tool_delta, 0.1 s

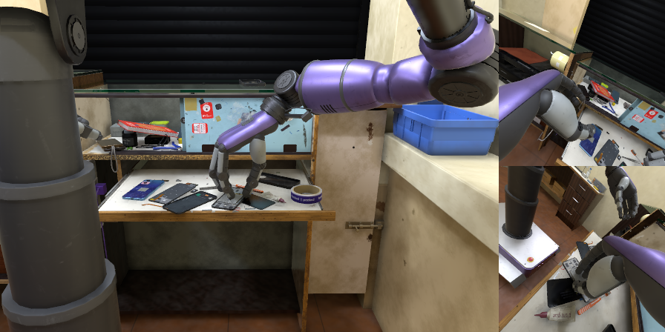R -32 402 1007, -5 100 -1, -98 -5 -19, 22, tips 26 57 218, 37 105 219, 7 106 219, -22 107 213, -48 111 191. L -452 213 985, 64 51 58, 65 5 -76, 86, tips 26 -26 218, 37 -138 219, 7 -138 219, -22 -139 213, -48 -143 191. Camera 434, 0 31 95, 100 0 0

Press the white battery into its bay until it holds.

R500497503500500500496t501505499i500498499m500499500r500497500l500497500 L500500500500500500501t500500500i500500500m500500500r500500500l500501500
